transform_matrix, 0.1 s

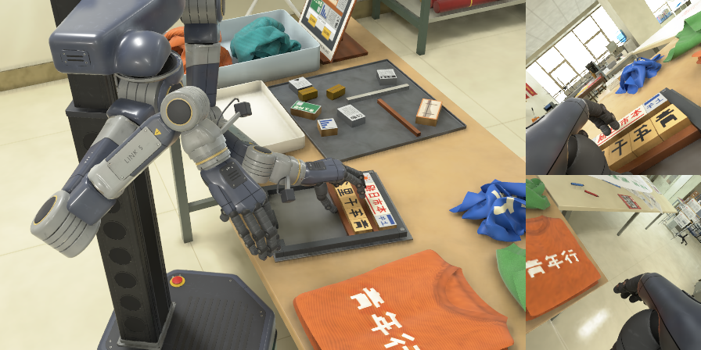R 301 -440 266, 0 0 -100, 82 -57 0, 96, tips 15 -12 123, 21 106 124, 4 106 125, -13 107 122, -28 104 102. L 453 -56 41, 46 16 -87, -82 -30 -49, 57, tips 15 -9 125, 24 -81 126, 6 -81 126, -10 -40 66, -21 -39 59. Base. Camera 497 -1331 1063, -15 79 -60, 99 16 -4
right matrix: 0.572 0.820 0.001 0.301 0.820 -0.572 0.004 -0.440 0.004 -0.002 -1.000 0.266; gripper: 0.096; thumb: 0.015 -0.012 0.123; index: 0.021 0.106 0.124; middle: 0.004 0.106 0.125; ring: -0.013 0.107 0.122; little: -0.028 0.104 0.102
left matrix: 0.343 -0.817 0.463 0.453 -0.939 -0.301 0.165 -0.056 0.005 -0.492 -0.871 0.041; gripper: 0.057; thumb: 0.015 -0.009 0.125; index: 0.024 -0.081 0.126; middle: 0.006 -0.081 0.126; ring: -0.010 -0.040 0.066; little: -0.021 -0.039 0.059
base: 0.000 0.000 0.000

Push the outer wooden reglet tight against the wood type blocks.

right matrix: 0.572 0.820 0.000 0.302 0.820 -0.572 0.003 -0.440 0.003 -0.002 -1.000 0.266
left matrix: 0.345 -0.813 0.469 0.459 -0.939 -0.299 0.171 -0.053 0.001 -0.499 -0.866 0.037; gripper: 0.056; thumb: 0.015 -0.011 0.125
